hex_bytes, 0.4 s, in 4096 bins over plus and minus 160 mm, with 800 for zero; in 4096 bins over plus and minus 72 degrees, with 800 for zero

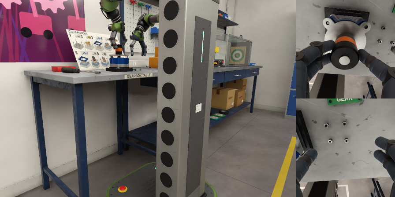R -69 -46 1313, 0 100 0, 67 0 74, 92, tips 0 -55 146, 12 54 146, -12 54 147. L -183 -84 1194, 0 100 0, 67 0 75, 33, tips 0 26 145, 12 -24 146, -12 -25 146. Base. Camera 918, 0 20 98, 100 -1 0

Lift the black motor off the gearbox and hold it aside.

80180480180080080044D8008008008008008008008008007954EC6F58027FF7ACDB68007B27CC8008417DA8008417D9800800800
